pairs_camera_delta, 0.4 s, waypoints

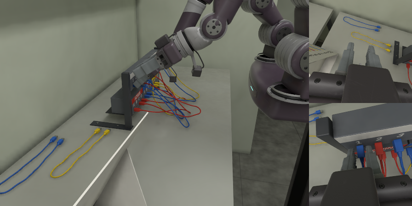R -68 -86 1057, -67 58 47, 26 -41 88, 24. L -40 -89 687, -83 46 31, 12 -40 91, 28. Base. Camera 563, -1 -91 -41

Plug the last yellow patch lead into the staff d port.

R: position x=+67 y=-81 z=-56 rotation rx=-2.1 ry=+3.4 rz=-7.6 grip=+3 | L: position x=+1 y=+0 z=-1 rotation rx=+0.0 ry=+0.0 rz=+0.1 | base forward=+0 left=+0 turn_left=+0.0
